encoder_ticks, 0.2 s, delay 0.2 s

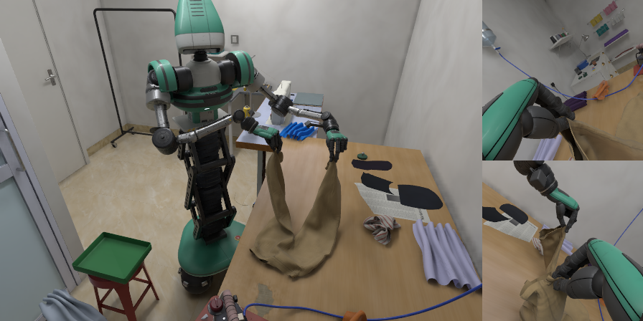R joints 47 17 -68 109 16 -60 42, 434 149 1102, 27 25 -93, 70 61 37, 0, tips 14 40 126, 23 51 126, 7 52 127, -10 43 56, -22 42 51. L joints 24 40 -9 79 90 -40 -50, 620 311 1097, 50 -31 -81, -70 40 -59, 0, tips 15 -42 125, 26 -48 125, 6 -49 126, -11 -43 56, -22 -41 51. Torso joints 429. Base. Camera 1363 -565 1731, -75 43 -51, 50 86 -1
2582,2246,1272,3293,2227,1370,2523,0,14,40,126,23,51,126,7,52,127,-10,43,56,-22,42,51,2321,2506,1942,2951,3068,1591,1481,0,15,-42,125,26,-48,125,6,-49,126,-11,-43,56,-22,-41,51,429,0,0,2048

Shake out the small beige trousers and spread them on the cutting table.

2596,2274,1296,3260,2270,1405,2493,0,19,76,109,19,33,118,4,32,116,-10,44,55,-21,41,51,2417,2445,1892,2856,3043,1584,1452,0,19,-76,108,18,-33,118,4,-32,115,-11,-43,56,-21,-41,51,429,-27,13,2061
